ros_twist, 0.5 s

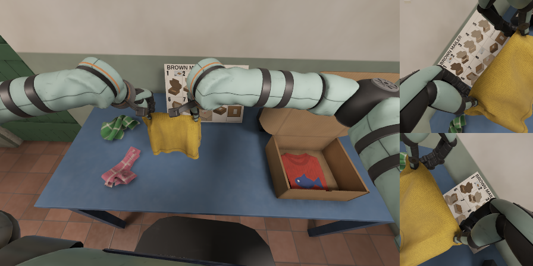R 416 65 346, 0 -1 -100, 94 34 0, 1, tips 13 29 106, 18 43 106, 4 43 107. L 406 203 345, 0 -1 -100, -99 17 0, 0, tips 15 -34 104, 16 -49 104, 3 -43 105. Base. Head 6 52. Camera 76 19 709, 61 6 -79, 10 -100 1

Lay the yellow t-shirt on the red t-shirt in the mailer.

right_twist: {linear: {x: 0.000, y: -0.004, z: 0.000}, angular: {x: 0.00, y: 0.00, z: 0.00}}
right_gripper: {position: 0.000}
right_thumb: {thumb_x: 0.000, thumb_y: 0.000, thumb_z: 0.000}
right_index: {index_x: 0.000, index_y: 0.000, index_z: 0.000}
right_middle: {middle_x: 0.000, middle_y: 0.000, middle_z: 0.000}
left_twist: {linear: {x: 0.000, y: -0.004, z: 0.001}, angular: {x: 0.00, y: 0.00, z: 0.00}}
left_gripper: {position: 0.000}
left_thumb: {thumb_x: 0.000, thumb_y: 0.000, thumb_z: 0.000}
left_index: {index_x: 0.000, index_y: 0.000, index_z: 0.000}
left_middle: {middle_x: 0.000, middle_y: 0.000, middle_z: 0.000}
cmd_vel: {linear: {x: 0.005, y: -0.210}, angular: {z: 0.027}}
head: {pan: 0.00, tilt: 0.00}
